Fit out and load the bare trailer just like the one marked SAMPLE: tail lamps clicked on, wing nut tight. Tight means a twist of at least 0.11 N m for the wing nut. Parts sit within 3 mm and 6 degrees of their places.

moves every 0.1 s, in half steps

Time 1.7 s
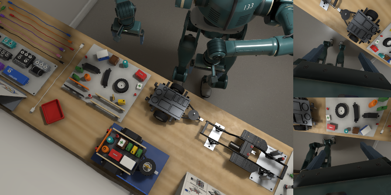C571 R476761404500600500402500519110e460739470 L559760361500600500402500519110e633706369

hold
R500496500e500496500 L500496500
R500482500e500482500 L500482500e500482500
R500466500e500466500 L500466500e500466500
R500452500e498460496 L500452500e500456500
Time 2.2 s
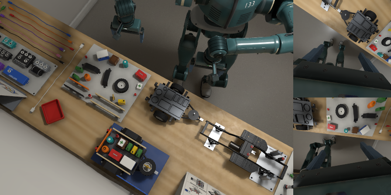C571 R476756404500600500402500519110e460735470 L559755360500600500402500519110e633702369

R500444500e498460493 L500444500e499452501
R500446500e500458497 L500446500e499452501
R500452500e500454500 L500452500e499452501
R500456500e500454500 L500456500e500454500
R500458500e500454500 L500460500e500456500
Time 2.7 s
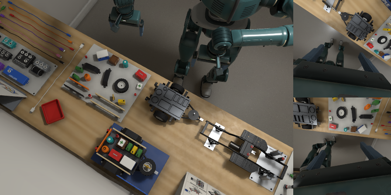C571 R476742404500600500402500519110e460724469 L559741360500600500402500519110e633690369

R500468500e502450510 L500470500e500460497
Re502468510 L500484500
L500496500
hold
hold
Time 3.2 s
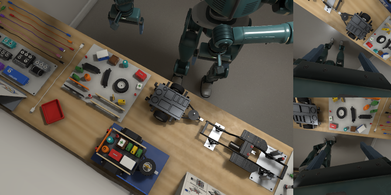C571 R475740404500600500402500519110e460717470 L559739360500600500402500519110e633685369

hold
hold
B500497501
B502490503
B503482506
B504475508
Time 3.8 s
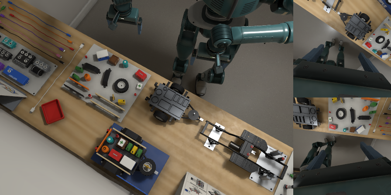C571 R473739403500600500402500519110e456717469 L556738360499600500402500519110e630685369

B504471510
R500500500 B505467511
B505466512
B506467511
B505471510
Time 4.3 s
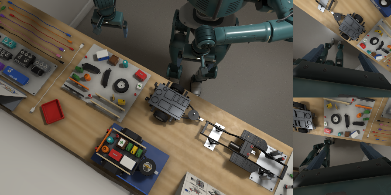C571 R458740399500600500401500515110e439717464 L543739359500600500401500515110e617685371

B504475508
B503481507
B502488504
hold
R503498500 L503500500
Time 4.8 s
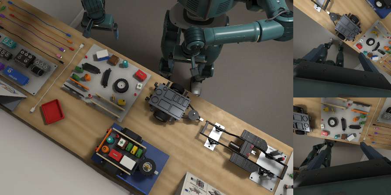C571 R450740396500600500401500513110e430717461 L536739358500600500401500513110e610685372

hold
hold
hold
hold
hold
hold
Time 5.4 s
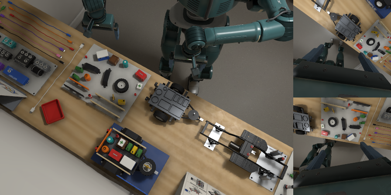C571 R450739396500600500401500513110e430717461 L536739359500600500401500513110e610685372

E496491
E488476
E482464
E484468
hold
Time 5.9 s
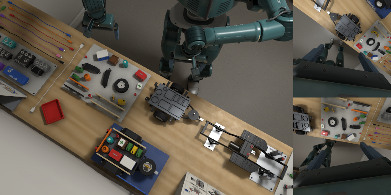C571 R450739396500600500401500513110e430717461 L536739359500600500401500513110e610685372

hold
hold
hold
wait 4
R503502500499502499500
R507504498500506497500
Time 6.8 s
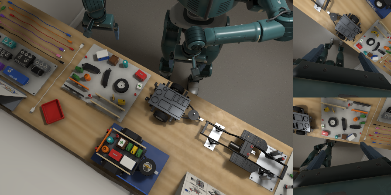C571 R451740396501600499401501514110e430717461 L536739359500600500401500513110e610685372

R511504496500508494500
R514506493501510493500
R515508495499514492500
R521510494499518489500
R525510493501520487500
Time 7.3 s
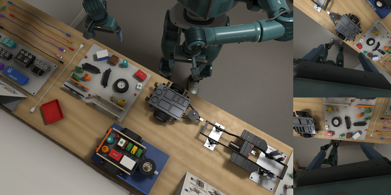C571 R455742395509600499404509526110e430717461 L536739359500600500401500513110e610685372

R529510491502522486500
R532512491502526483500
R536512492504530480500
R540512490506534478500
R545510489508538475500
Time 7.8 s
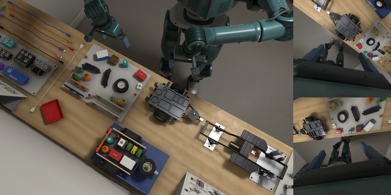C571 R465745392525597498417522551110e430718461 L536739359500600500401500513110e610685372

R546510490511540475500
R549508493514542472500
R552506493518546471500
R555502490522550469500
R556500488526550467500
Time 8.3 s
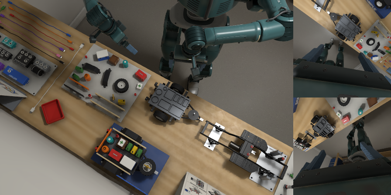C571 R478746390549587498453528584110e430718460 L536739359500600500401500513110e610685372

R555498490530554466500
R553494488535556464500
R553492485540558463500
R554490484546558460500
R550486483551558460500
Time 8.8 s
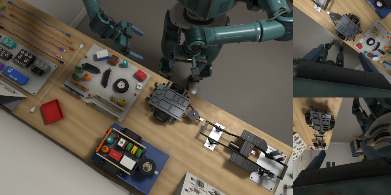C571 R492744386573568494508500600110e430719460 L536739359500600500401500513110e610685372

R547482480558560458500
R542482476562560456500
R537482474567560455500
R531482471572558454500
R526482467576556453500
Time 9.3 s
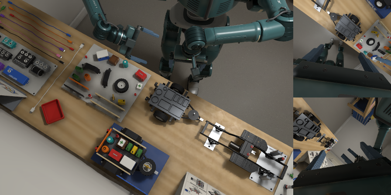C571 R502740379590541483542435564110e430719460 L536739359500600500401500513110e610685372

R520484465581554451500
R513488461585552447500
R504492459587550446500
R499496456589550445500
R493500451591550439500
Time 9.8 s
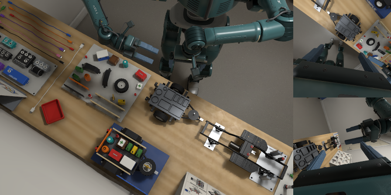C571 R504737369591517461509403479110e430720460 L536739359500600500401500513110e610685372

R484504440595554432500
R468510421596560425500
R451518404589566421500e498526485
R442526396573566429500e500520473 Le500502500
R440538402562562442500e499516465
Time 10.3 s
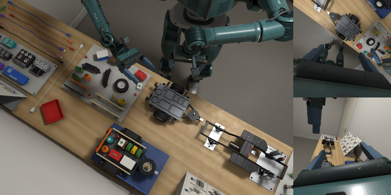C571 R495741348569505428437454437110e430724457 L536739359500600500401500513110e610685372

R436550401565566448500e500516455
R439568412569562452500e503516452
R455568442561548461500
R470562468557536465500
R479560481556532467500
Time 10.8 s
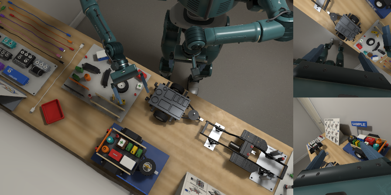C571 R483757332537532413407517467110e430727447 L536738359500600500401500513110e610685372

R490560494556528467500
R498564506560528465500
R500568521566528465500
R497572537570532469500
R488572550569536473500e503494481
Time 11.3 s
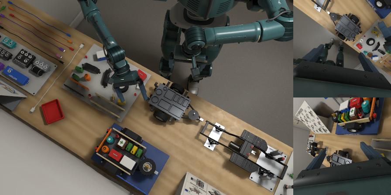C571 R482775337531568434415552513110e431729440 L536739359500600500401500513110e610685372

R475568558565542480500e501490490
R466558560560544489500e500490494
R463550560553544494500e501490493
R463542558547544499500
R462534555541542502500
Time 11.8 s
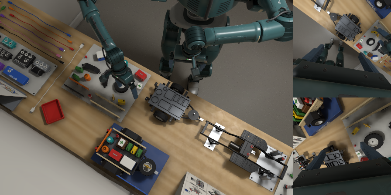C571 R473789352517592464437538568110e431726439 L536739359500600500401500513110e610685372

R466528553537538503500
R469522550534536504500
R470516546530534505500
R473512543526530507500e500492497
R477508538523526507500e500490497
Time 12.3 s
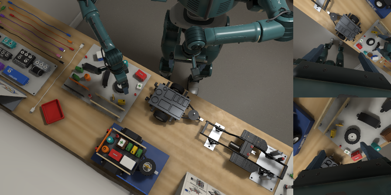C571 R465794365506599488461514591110e431726438 L536739359500600500401500513110e610685372

R479504532519522506500
R485504526516518506500
R487504523513516506500
R491502516509512505500
R494500510506508502500
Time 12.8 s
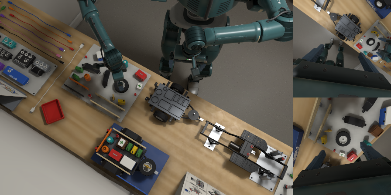C571 R462795371500600499475501597110e431725438 L536739359500600500401500513110e610685372

hold
R499500501
hold
hold
R483500517500500500460 L532492470500488500500
R460500537500500500460 L566484438500478500500
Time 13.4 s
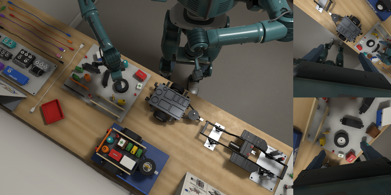C571 R458795374500600500476500597106e431725440 L540738354500600500400500507110e612685371

R437500556500500500460 L586478424500472500500
R424500569500500500460 L586480429500474500500
R413500578500500500460 L587480435500474500500e563496505
R410500581500500500460 L591480439500472500500e561494509
R410502581500500500460 L594478445499472499500
